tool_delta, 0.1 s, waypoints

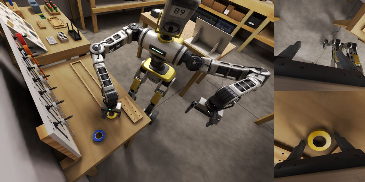R -50 743 360, 0 100 0, -100 0 9, 90. L 413 549 280, 0 100 0, -82 0 58, 110. Base. Camera 760, 12 79 60, 99 -16 0

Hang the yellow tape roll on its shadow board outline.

R500500503500500500470 L500500500 B500500500
